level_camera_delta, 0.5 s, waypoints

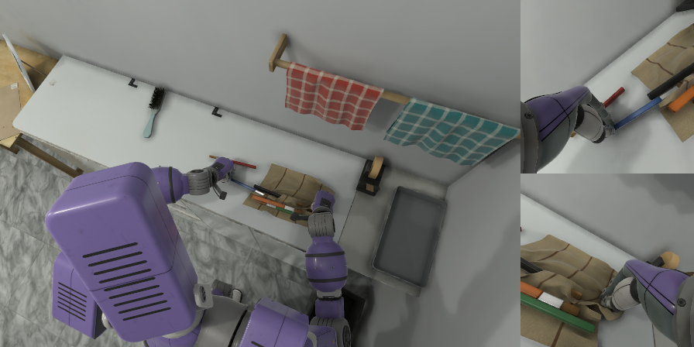R 100 1154 316, -13 99 5, 40 0 92, 0, tips 15 46 124, 21 52 126, 4 45 123, -13 46 121. L -212 1144 432, 0 100 1, -45 1 -89, 0, tips 16 -42 123, 21 -54 125, 4 -54 125, -13 -49 122. Base. Camera 1965, -8 93 36, 100 8 0

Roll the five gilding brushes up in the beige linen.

R501505499499500500500t502513495i499489496m500500500r500501500 L502501500500500500500t500486494i500507496m500505498r500500500 B500500500
